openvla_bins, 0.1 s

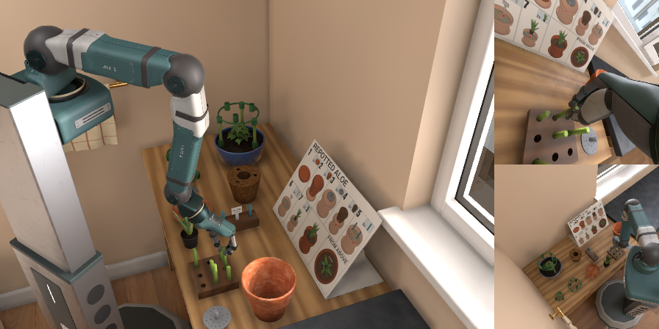R -68 246 1430, 4 81 59, 96 13 -24, 5, tips 15 35 124, 21 55 125, 4 55 125. Base. Camera 1164, -3 -80 -60

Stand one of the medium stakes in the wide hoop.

128 111 121 128 126 126 3 128 128 128 128 128 128 128 128 128 128 128 128
